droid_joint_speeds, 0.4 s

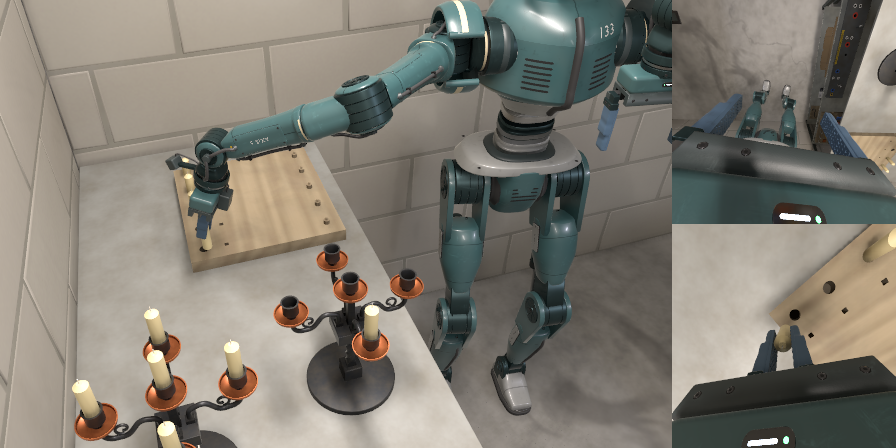R joints 94 37 112 75 82 53 -6, 197 -753 966, -6 -25 -97, -97 26 -1, 19. L joints 117 12 -89 85 -64 99 -105, 416 -4 1257, 0 0 -100, 0 -100 0, 110. Torso joints 492. Base. Camera 1214 -563 1780, -77 7 -63, 10 99 -2

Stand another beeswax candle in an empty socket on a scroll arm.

[0.30, -0.52, -0.18, 0.24, -0.11, 0.14, -0.26, 1.00, 0.00, 0.00, 0.00, 0.00, 0.00, 0.00, 0.00, 0.00, 0.000, 0.000, 0.000, 0.000]
